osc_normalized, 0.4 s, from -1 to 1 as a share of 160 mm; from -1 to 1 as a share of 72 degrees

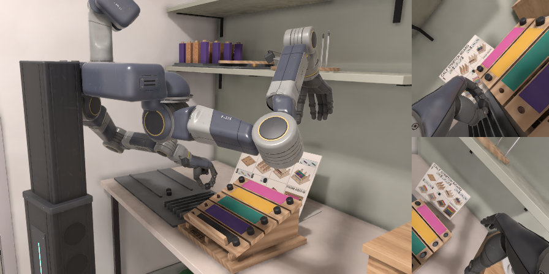R 429 -427 452, 0 0 -100, 100 0 0, 96, tips 15 -12 123, 21 106 124, 4 106 125, -13 107 122, -28 104 102. L 446 -35 145, 29 -2 -96, -86 43 -27, 16, tips 15 -31 124, 24 -62 125, 6 -63 125, -10 -41 57, -22 -41 52. Base. Camera -504 -848 604, 74 64 -21, 66 -75 2

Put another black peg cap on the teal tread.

[0.000, -0.002, -0.001, 0.000, 0.000, 0.000, -1.00, 0.000, 0.000, 0.000, 0.000, 0.000, 0.000, 0.000, 0.000, 0.000, 0.000, 0.000, 0.000, 0.000, 0.000, 0.000, -0.061, -0.301, -0.013, -0.005, -0.044, -0.123, 0.98, 0.003, -0.007, 0.000, -0.002, -0.009, 0.003, 0.000, 0.000, 0.000, -0.005, -0.007, -0.006, -0.002, -0.006, -0.004, 0.000, 0.000, 0.000]
